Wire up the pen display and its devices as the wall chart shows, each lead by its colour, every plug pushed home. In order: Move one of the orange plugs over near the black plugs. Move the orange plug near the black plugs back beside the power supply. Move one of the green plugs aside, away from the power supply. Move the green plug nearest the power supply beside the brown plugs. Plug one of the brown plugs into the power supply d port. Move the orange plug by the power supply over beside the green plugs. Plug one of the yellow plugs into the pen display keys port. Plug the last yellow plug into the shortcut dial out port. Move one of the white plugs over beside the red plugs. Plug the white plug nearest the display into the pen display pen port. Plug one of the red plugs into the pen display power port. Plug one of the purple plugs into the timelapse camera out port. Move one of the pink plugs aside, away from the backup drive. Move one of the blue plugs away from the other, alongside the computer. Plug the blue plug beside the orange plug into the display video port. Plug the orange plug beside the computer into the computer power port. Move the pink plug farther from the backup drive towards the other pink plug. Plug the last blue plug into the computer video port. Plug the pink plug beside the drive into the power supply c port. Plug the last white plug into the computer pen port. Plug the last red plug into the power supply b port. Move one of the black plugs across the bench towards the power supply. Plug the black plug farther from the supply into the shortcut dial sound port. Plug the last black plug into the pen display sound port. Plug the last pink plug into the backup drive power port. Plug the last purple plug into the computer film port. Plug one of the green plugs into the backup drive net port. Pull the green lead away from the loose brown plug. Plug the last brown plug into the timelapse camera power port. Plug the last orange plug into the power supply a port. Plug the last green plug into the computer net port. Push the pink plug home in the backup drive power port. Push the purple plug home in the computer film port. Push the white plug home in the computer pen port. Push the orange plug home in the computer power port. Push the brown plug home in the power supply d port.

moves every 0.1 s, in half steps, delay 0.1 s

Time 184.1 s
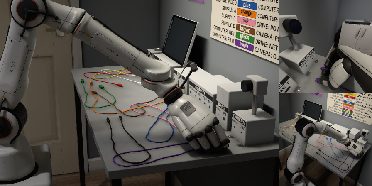C518 R557634524552583521533503406000t526550655i526582657m509562605r486557594l469555584e420531535

R499504498t498503500i500495500
Rt499504500i501495500
Rt499503498i501496498r500500499
Rt500511494i502489493m500500496r500500496l501501497
Rt501519489i503482488l501501496
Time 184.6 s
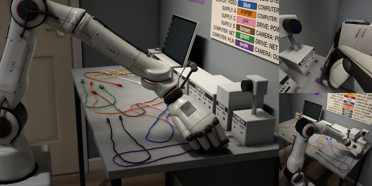C518 R557634523552583521533503406000t526551655i526579657m509562604r486557593l470556584e420531535

Rt502522488i504481487m500500495r500500496
Rt502523488i503479487m500500495r500500496l501501496
Rr500500496
Rm500500496r500501496l501501497
Rm500500496r500501496l500501497
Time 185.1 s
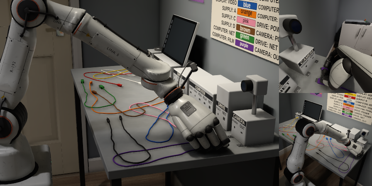C518 R557634523552583521533503406000t525551655i527579657m509562597r486557586l470557578e420531535

hold
R495500498m500500496r499501496l500501497
R477474494497502504500m500500496l500501497
R456444490494502510500
R433438490492500515500m500501497r500502498
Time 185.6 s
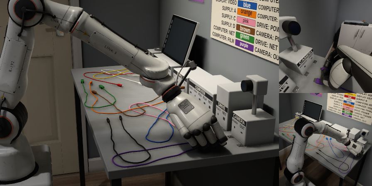C518 R553629522550585518532502405000t524551655i527579658m509562591r486558581l469559573e415530535

R421456497493500517500
R437480531496496509500
R464498567502490499500t504523488m500501500r499502499
R481506587505488493500
R490508587508488489500
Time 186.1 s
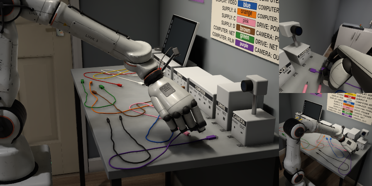C518 R539624533546587519537501407000t524552655i527579658m509564589r485561580l469559573e401527535

R495510575506490490500
R495512557505490493500
R496512543506492494500t504521488i503480487l500500499
R497508529504496495500t504517490i502484490m500500499r500501499
R497504515t504517491
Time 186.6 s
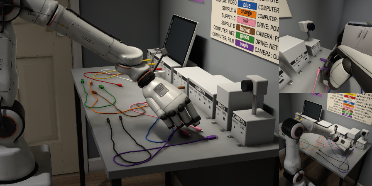C518 R538627548551582526543501410000t524551656i526579658m509564589r485561579l468559572e401527536

R497502504503498501500t503513493i502488493m500501499r500501498l500501499
Rt502511494i502490494r500500499
Rl501500500
R502498499500498500500m500499501
R512504501500492500500
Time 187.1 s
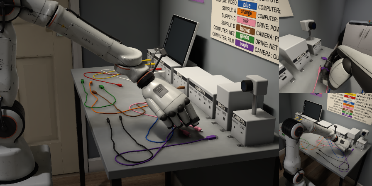C518 R538627549550582527544502410000t526551655i526579657m509565588r486562578l468560571e401527536

R523510501500488500500
R522512502
R513508502499496498500t501514493i502488493r500500501l501500501
R504504503t502516492i503486492
Rt501512494i502490494r499500500
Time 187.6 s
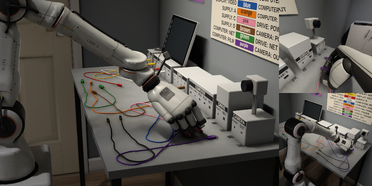C518 R542630550548582530550502413000t526551655i526579657m509564589r486561579l469560572e405528536

Rt501511494r500500499
hold
Rt501509496i502492496
Rt500503499i500497499r499500500
Rt500499500i500501500l500500501
